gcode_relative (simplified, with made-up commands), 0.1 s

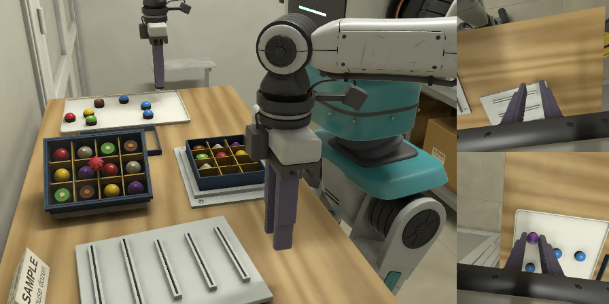R 346 -463 59, 0 0 -100, 15 99 0, 26. L 385 339 87, 0 0 -100, 16 99 0, 28. Base. Camera 647 807 475, -33 -83 -45, -93 37 0

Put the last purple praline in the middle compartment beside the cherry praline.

T1 G91 G1 X-0.2 Y20.8 Z6.6 A0.0 B0.0 C0.0 S24.4
